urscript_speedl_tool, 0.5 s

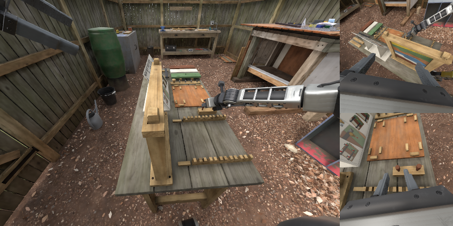R 223 409 542, -17 70 69, 97 0 24, 40. L -222 30 299, 56 62 55, 45 33 -83, 110. Base. Head -11 41. Camera 514, 0 66 75, 100 0 0

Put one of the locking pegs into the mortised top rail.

speedl(in_tool([-0.005, 0.008, 0.016, 0.00, 0.00, 0.00]), a=5) # right
rq_move(163) # right
speedl(in_tool([0.000, 0.000, 0.000, 0.00, 0.00, 0.00]), a=5) # left
rq_move(0) # left
set_base([0.000, 0.000, 0.000])
set_head([0.00, 0.00])
